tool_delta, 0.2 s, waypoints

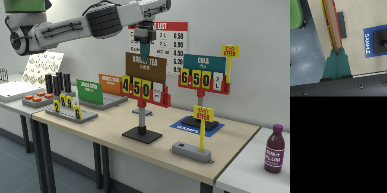R -5 198 1208, -4 100 4, 61 0 79, 3. Base. Camera 1389, -1 30 96, 100 2 0

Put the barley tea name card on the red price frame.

R500499505500500500497 B500500500
